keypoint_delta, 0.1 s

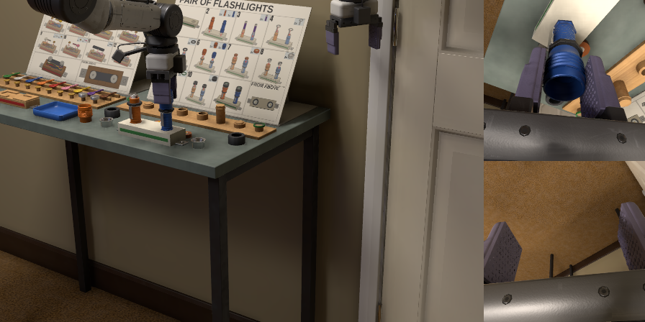R 249 402 1775, 3 100 1, 94 -3 35, 94. L -180 502 1728, 0 100 0, 20 0 98, 35. Base. Camera 609, 0 36 93, 100 1 0

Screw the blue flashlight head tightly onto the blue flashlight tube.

R500500500 L500500500498500491502500510 B500500500
